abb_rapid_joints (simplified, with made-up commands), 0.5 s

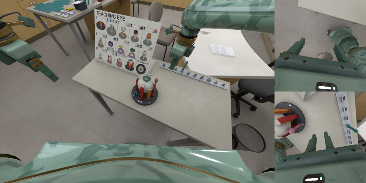R joints 115 35 -108 95 131 -95 33, 522 -170 147, -1 1 -100, 80 -60 -1, 26. L joints 131 78 -105 123 147 -123 64, 382 360 220, -1 0 -100, -42 -91 1, 96. Torso joints 278. Base. Camera 159 3 478, 52 2 -86, 4 -100 0
T_ROB_R: MoveAbsJ [115.2,34.7,-108.0,95.3,131.3,-95.4,32.8], v10, fine, tool0;
T_ROB_R: g_MoveTo 25.9;
T_ROB_L: MoveAbsJ [130.6,78.3,-105.1,123.2,146.7,-123.4,63.7], v10, fine, tool0;
T_ROB_L: g_MoveTo 96.0;
Set_torso [278.2];
Set_base [0.0,0.0,0.0];

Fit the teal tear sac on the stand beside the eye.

T_ROB_R: MoveAbsJ [118.5,35.0,-118.7,77.1,136.6,-91.1,65.5], v300, fine, tool0;
Set_base [0.1,0.0,0.0];
